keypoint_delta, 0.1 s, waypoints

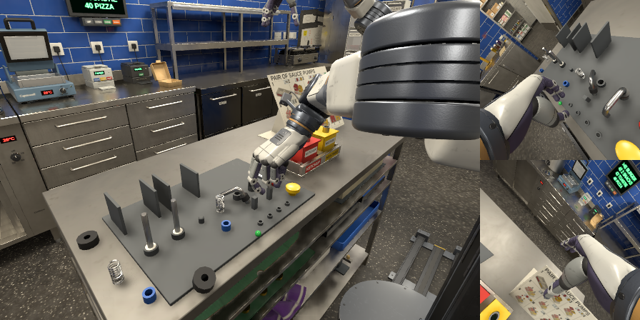R 136 -24 987, 0 100 0, -86 0 51, 96, tips 15 -12 123, 21 106 124, 4 106 125, -13 107 122, -28 104 102. L 66 317 501, 0 100 0, 91 0 41, 29, tips 15 -25 124, 23 -70 125, 6 -69 125, -10 -40 66, -21 -39 59. Base. Camera 421, 0 45 89, 100 0 0

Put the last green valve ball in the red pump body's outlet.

R500500500 L475530440493500500507500500t500495499i500504499m500504499r500500499l500500499 B500500500
